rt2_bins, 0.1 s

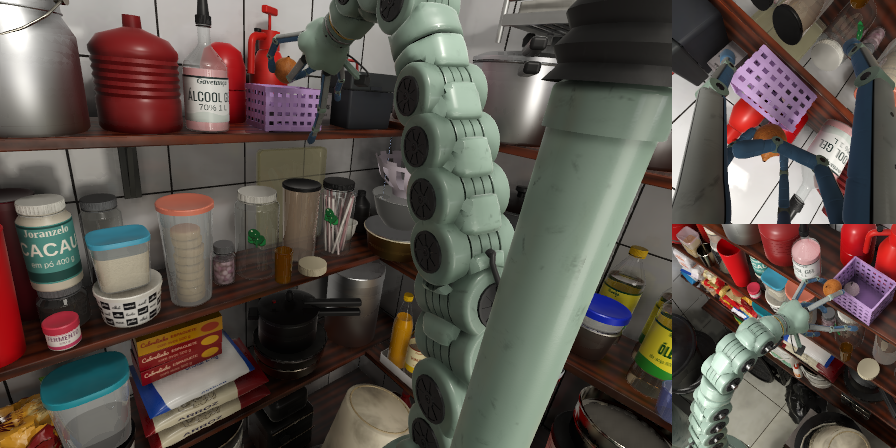R 609 -86 1898, 86 -11 -50, 21 97 15, 122, tips 0 -112 189, 116 -38 181, -23 -31 116, -30 41 192, -49 -16 192. Camera -98 357 1927, 70 -60 -38, -62 -78 9

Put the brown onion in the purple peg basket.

0 131 126 128 128 127 126 105 128 128 128 128 128 128 128 128 128 128 128 128 128 128 128
